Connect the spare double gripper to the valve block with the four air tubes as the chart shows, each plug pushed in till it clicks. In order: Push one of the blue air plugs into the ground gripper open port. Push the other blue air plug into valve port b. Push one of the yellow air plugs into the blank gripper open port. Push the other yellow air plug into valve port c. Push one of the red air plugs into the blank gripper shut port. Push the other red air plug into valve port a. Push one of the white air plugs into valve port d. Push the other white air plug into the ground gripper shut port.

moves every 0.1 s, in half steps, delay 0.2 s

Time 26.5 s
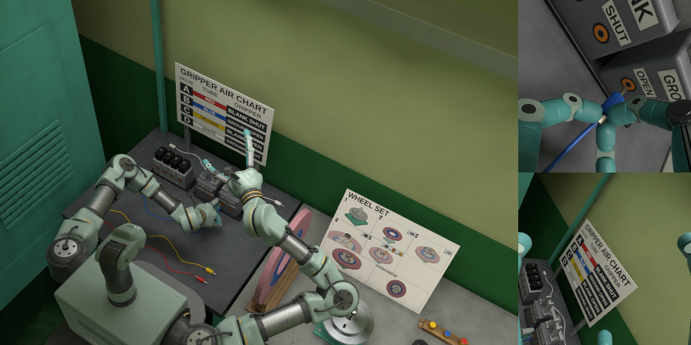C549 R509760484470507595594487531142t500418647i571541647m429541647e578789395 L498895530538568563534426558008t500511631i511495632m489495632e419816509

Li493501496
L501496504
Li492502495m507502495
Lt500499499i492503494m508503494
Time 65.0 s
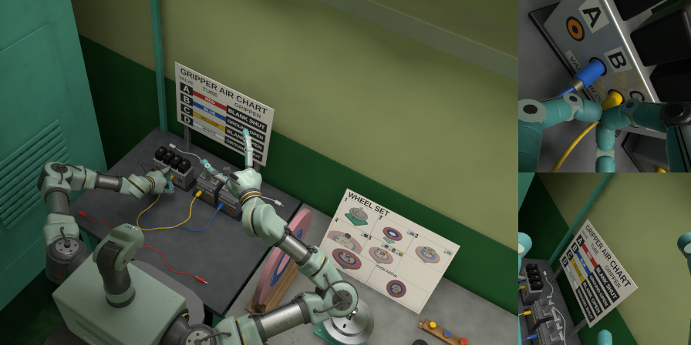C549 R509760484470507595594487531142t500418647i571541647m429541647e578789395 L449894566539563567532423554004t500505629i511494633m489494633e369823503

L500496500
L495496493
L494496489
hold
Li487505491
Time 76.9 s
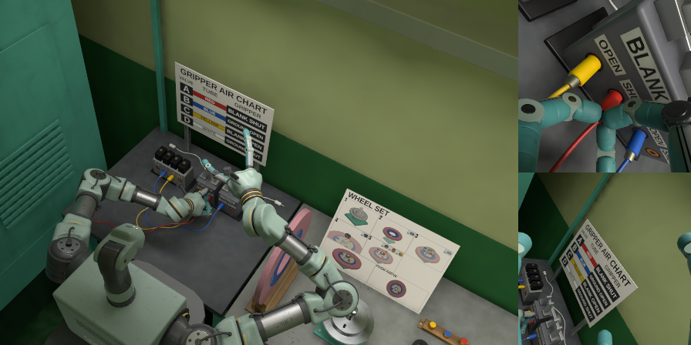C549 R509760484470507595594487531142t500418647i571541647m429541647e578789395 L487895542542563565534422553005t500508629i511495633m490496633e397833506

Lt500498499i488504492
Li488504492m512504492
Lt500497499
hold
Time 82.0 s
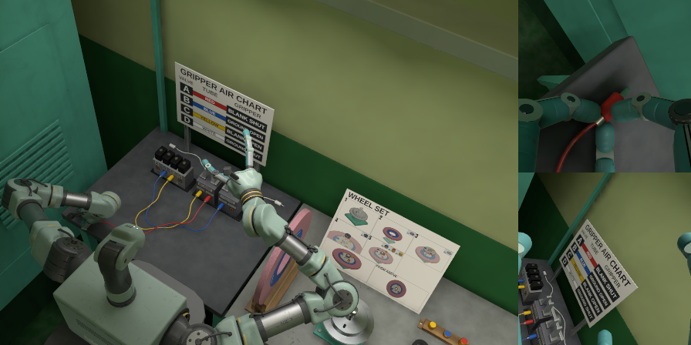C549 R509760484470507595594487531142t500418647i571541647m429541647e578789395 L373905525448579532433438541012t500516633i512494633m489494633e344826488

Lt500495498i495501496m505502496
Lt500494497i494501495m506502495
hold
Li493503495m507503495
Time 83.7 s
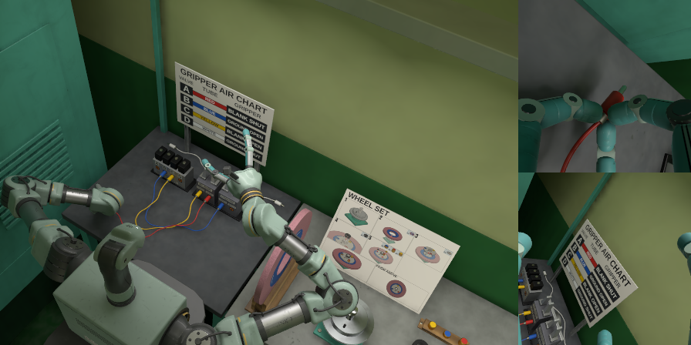C549 R509760484470507595594487531142t500418647i571541647m429541647e578789395 L392894539473574561466433566008t500512631i511495632m489496632e344823489

L569492549509566501500m510501494
L570492551509566501500
L570492551510566503500i490502494
L570492551511566502500i491502494
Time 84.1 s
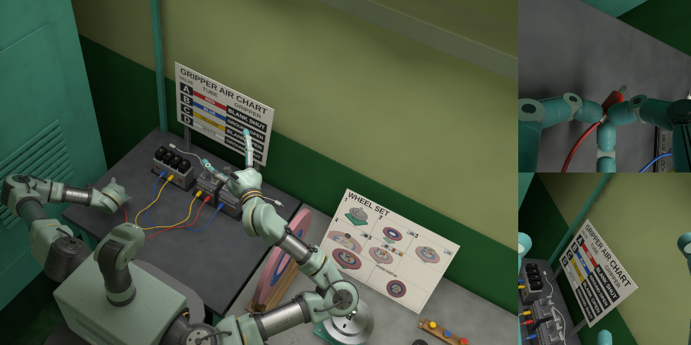C549 R509760484470507595594487531142t500418647i571541647m429541647e578789395 L404893548496571571491429570008t500512631i511495632m489495632e344823489

L570492551511566500500t500500501
L570496555509562501500
L569504560509558501500m510501493
L562510558507546502500
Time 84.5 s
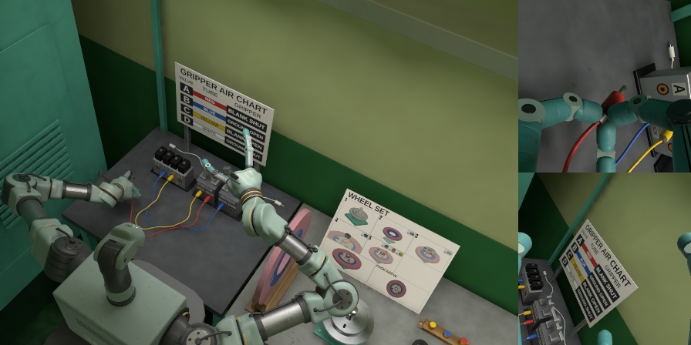C549 R509760484470507595594487531142t500418647i571541647m429541647e578789395 L416892557522567571517426565008t500512631i511495632m489495632e345822490

L547516547504532500500
L529512532i490501494
L514508516
hold
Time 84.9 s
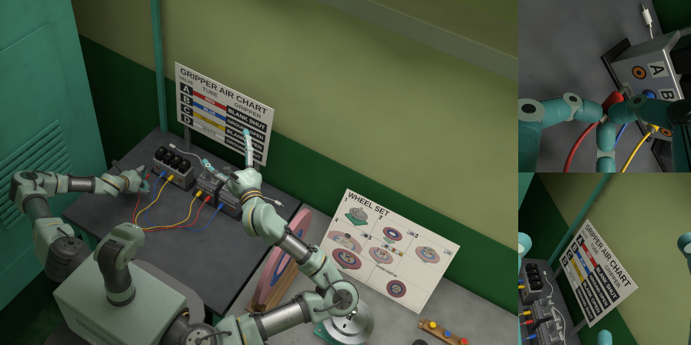C549 R509760484470507595594487531142t500418647i571541647m429541647e578789395 L426895566538565566533424556008t500512632i511495632m489495632e351823494

hold
hold
hold
L507494506502500499500
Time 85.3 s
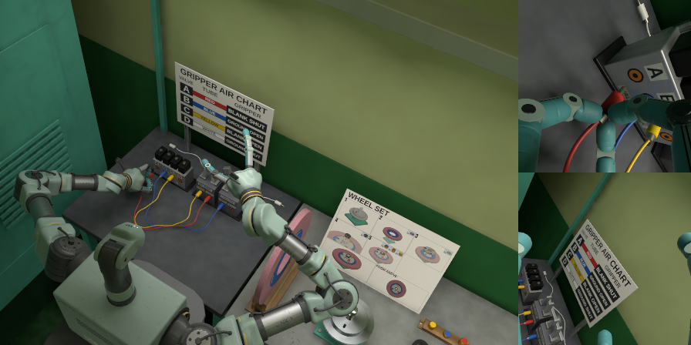C549 R509760484470507595594487531142t500418647i571541647m429541647e578789395 L427896567540565565534424555008t500512632i511495632m489495632e352824494

L514492516504498499500m510501493
L517492522t500501500
L516492520
L513494517
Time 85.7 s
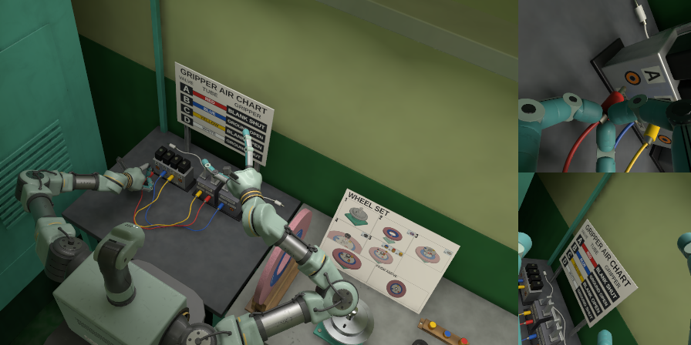C549 R509760484470507595594487531142t500418647i571541647m429541647e578789395 L429895569540564566533423554008t500512632i511495632m489495632e354825495

L511494513i490501493
L510496511t500495497i491503495m508503495
L508496510
L507496506
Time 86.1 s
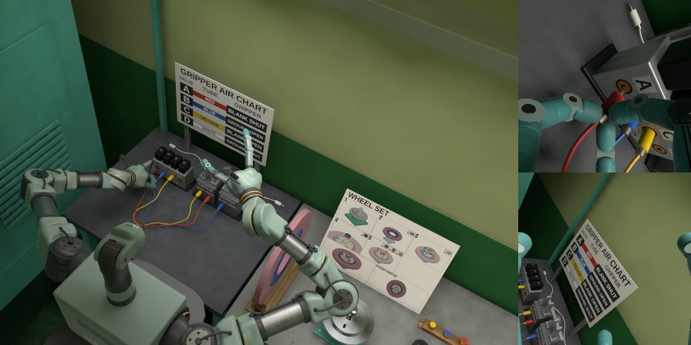C549 R509760484470507595594487531142t500418647i571541647m429541647e578789395 L431895572539563567533423554008t500513631i511495632m489495632e356825496

Lm509504495
Li491504494
hold
Lt500498500
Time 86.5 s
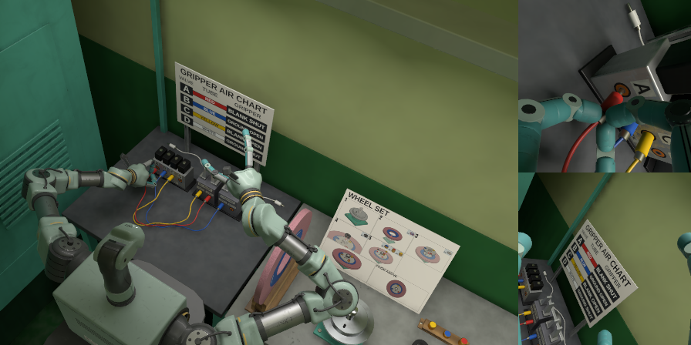C549 R509760484470507595594487531142t500418647i571541647m429541647e578789395 L431895573539564566533423554007t500510630i511495633m489495632e357825497

hold
L506494504t500498499i490505493m510505493
L507494508t500497499i489505493
L511492513
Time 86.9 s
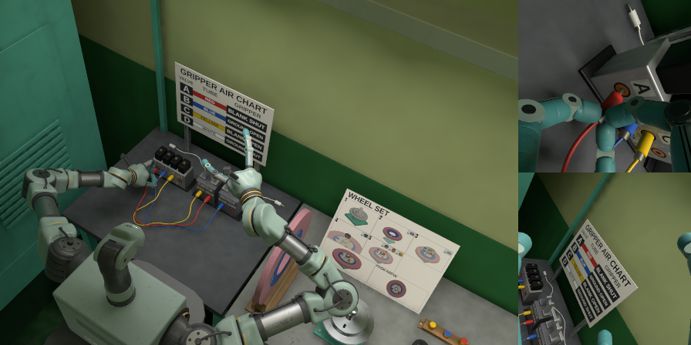C549 R509760484470507595594487531142t500418647i571541647m429541647e578789395 L431895573539564566533423554006t500510630i511494633m489495633e357825497

L513492519
L513492519m511505493
L514490520m511506493
L516490520
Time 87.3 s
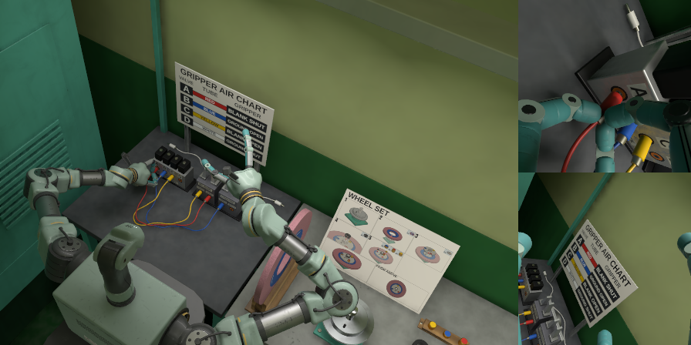C549 R509760484470507595594487531142t500418647i571541647m429541647e578789395 L432895575539564566533423555006t500509629i511494633m489494633e359825498

L516492520i489507492
L511494513
L505494502
L500496496
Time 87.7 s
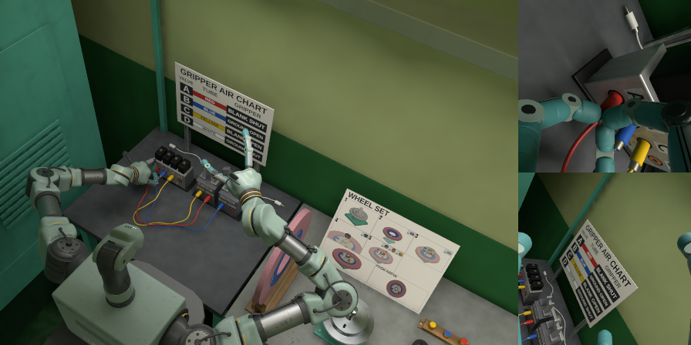C549 R509760484470507595594487531142t500418647i571541647m429541647e578789395 L433895576539564566533423555005t500507629i511494633m489494632e360824499

L497496491
L495496487
Li488505493m511505493
hold
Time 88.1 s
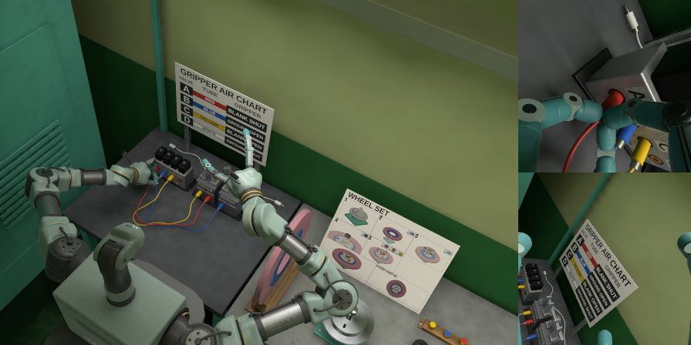C549 R509760485470507595594487531142t500418647i571541647m429541647e578789395 L433895575539564566533423554004t500508629i511496633m490496633e359825498

Lt500498499m511504492
Lt500497499
Li487504491m512504492
Li488504491
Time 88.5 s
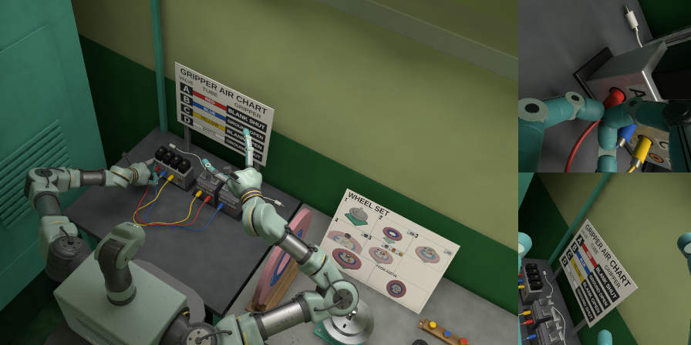C549 R509760484470507595594487531142t500418647i571541647m429541647e579789395 L432895575540563567533423554004t500508629i511497634m490497633e358825498

L497496493t500501500i492501493m507501494
R502498495 L496496489t500509502i501496497m498496497
R510498486 L493494488t500514504i507493499m492492499
R522498473 L493488488t500505503i502496500m497495500
R542496452 L495476487t500508501i508494501m490492501
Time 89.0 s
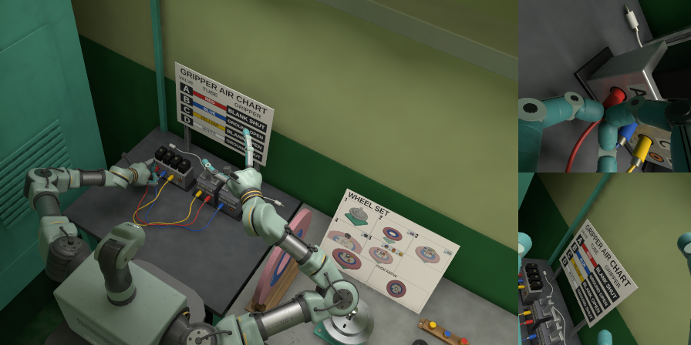C549 R509760484470507595594487531142t500418647i571541647m429541647e579789395 L432895574539563567533423554012t500516632i512494632m489495631e357825497

R562498437 L494458483498500501500t500508500i508495500m488492501
R576498423 L490424474495502510500t500508500m488493500
R584498416 L485394465489504521500t500504500m495498500
R583498414 L486376456480508537500m500501500
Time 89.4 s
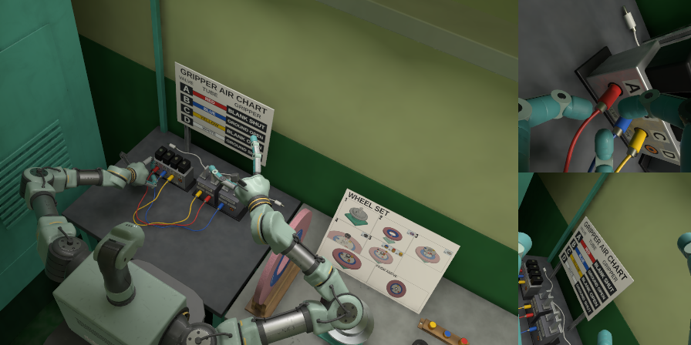C549 R517760476470507595594487530142t500418647i571541647m429541647e582791383 L430889572539564566533423555035t500525633i521488632m477486633e355821496

R583498414 L486376452469510550500m502502500
R581498414 L489378448465514560500m502501500
R583496414 L490378450462516563500e554406531
R584498416 L493382452464516563500e566404533
